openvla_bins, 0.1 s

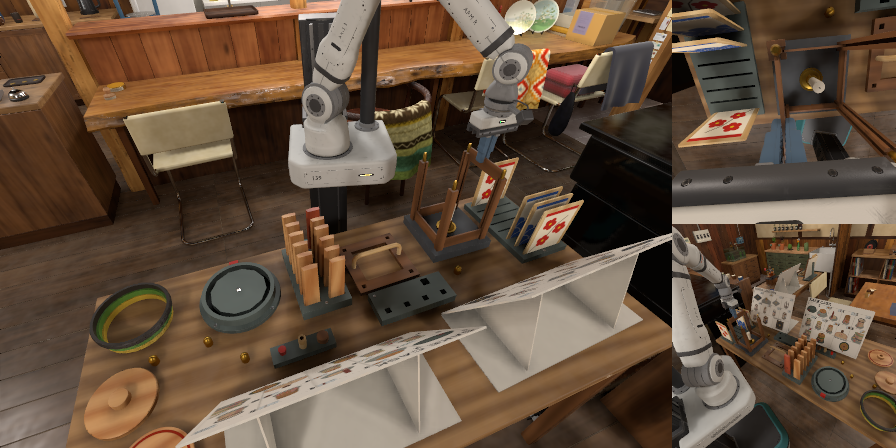R 379 -174 853, 1 74 67, -95 22 -23, 3. Base. Camera 693, -2 -74 -67

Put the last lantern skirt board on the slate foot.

128 138 137 128 128 128 14 128 128 128
